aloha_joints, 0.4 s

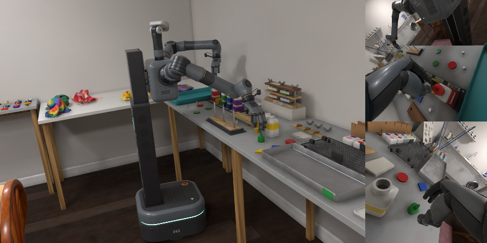R joints 76 114 -107 113 56 -65 112, 432 -628 82, 0 0 -100, 13 -99 0, 43, tips 16 17 124, 26 77 124, 6 77 125, -13 41 66. L joints 91 89 -87 94 144 -88 -91, 498 316 195, 1 0 -100, 38 92 0, 5, tips 16 -37 123, 24 -58 125, 6 -58 124, -13 -42 56. Torso joints 586. Base. Camera -246 -2224 669, 17 94 -29, 97 -21 -10
[1.590, 1.548, -1.510, 1.647, 2.506, -1.528, -1.591, 0.05, 0.016, -0.037, 0.123, 0.024, -0.058, 0.125, 0.006, -0.058, 0.124, -0.013, -0.042, 0.056, 1.327, 1.988, -1.865, 1.965, 0.986, -1.130, 1.953, 0.45, 0.016, 0.017, 0.124, 0.026, 0.077, 0.124, 0.006, 0.077, 0.125, -0.013, 0.041, 0.066, 0.586, 0.000, 0.000, 0.000]

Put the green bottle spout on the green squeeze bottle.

[1.626, 1.449, -1.560, 1.541, 2.511, -1.650, -1.503, 0.00, 0.018, -0.048, 0.120, 0.023, -0.050, 0.122, 0.006, -0.054, 0.123, -0.013, -0.042, 0.056, 1.294, 2.050, -1.871, 1.982, 0.910, -0.928, 1.756, 0.45, 0.017, 0.017, 0.124, 0.027, 0.077, 0.124, 0.006, 0.077, 0.125, -0.013, 0.041, 0.067, 0.586, 0.000, 0.000, 0.000]
